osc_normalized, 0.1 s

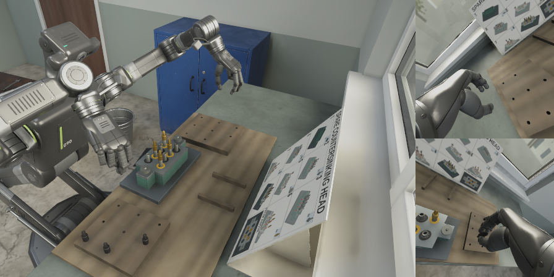R 485 -168 159, 1 -2 -100, 96 -30 1, 6, tips 15 35 125, 24 55 125, 6 56 126, -10 41 59, -21 40 53. L 563 345 165, 0 0 -100, -100 4 0, 37, tips 15 -21 124, 24 -72 125, 6 -73 125, -10 -40 66, -21 -39 60. Base. Camera 875 -550 633, -31 74 -60, 91 42 5

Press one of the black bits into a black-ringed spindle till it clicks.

[0.037, 0.142, 0.011, 0.002, -0.016, -0.003, 1.00, 0.000, 0.000, 0.000, 0.000, 0.000, 0.000, 0.000, 0.000, 0.000, 0.001, 0.004, -0.009, -0.003, 0.007, -0.010, 0.001, 0.003, -0.001, 0.000, 0.000, 0.000, 0.24, 0.000, 0.000, 0.000, 0.000, 0.000, 0.000, 0.000, 0.000, 0.000, 0.000, 0.000, 0.000, 0.000, 0.000, 0.000, 0.000, 0.000, 0.000]
